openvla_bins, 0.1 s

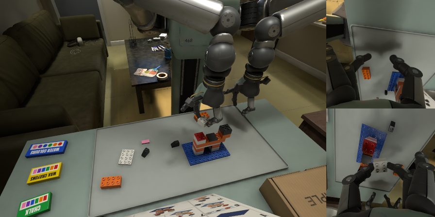R 144 37 597, -1 74 68, -62 -54 57, 26, tips 0 -23 145, 23 83 143, 0 21 146, -23 82 143. L 326 -5 720, 1 73 69, 26 66 -70, 43, tips 0 31 145, 23 -103 129, 0 -30 147, -23 -100 131. Base. Camera 560, -3 -76 -65

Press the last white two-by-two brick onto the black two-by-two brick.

143 129 123 129 144 141 23 128 128 128 128 128 128 128 128 128 128 128 128 128 128 128 128 128 128 88 128 128 128 128 128 128 128 128 128 128 128 128 128 128 128
